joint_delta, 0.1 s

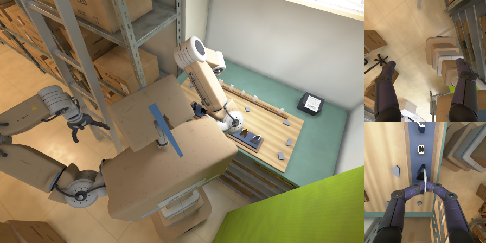R joints 138 -18 130 131 47 22 47, 289 -365 169, -1 3 -100, -47 88 3, 0, tips 0 -7 145, 0 7 146. L joints 132 39 -104 122 -84 34 -99, 318 259 255, 0 0 -100, 0 -100 0, 126, tips 0 75 146, 0 -74 147. Torso joints 542. Base. Camera -215 50 979, 47 -24 -85, -46 -89 0

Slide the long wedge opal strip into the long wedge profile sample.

R496501501499500496500501t500514493i500480489 B500500500
